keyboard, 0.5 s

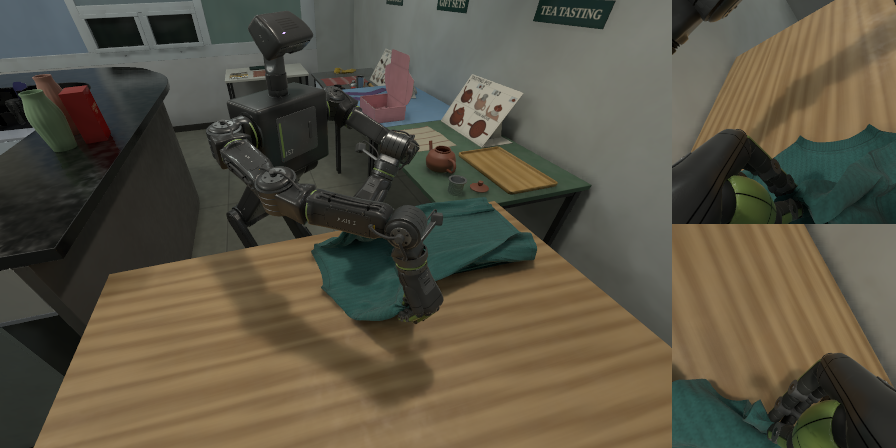R 150 567 408, -24 94 25, 66 34 -67, 0, tips 15 38 125, 21 51 125, 5 50 126, -12 47 122, -28 49 110. L 63 528 664, 1 100 0, 69 0 73, 0, tips 16 -35 126, 22 -51 126, 8 -51 127, -12 -47 122, -28 -49 109. Base. Camera 1488, -2 63 78, 100 3 0

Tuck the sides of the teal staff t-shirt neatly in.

L> d10 f50 s33 q1 x1
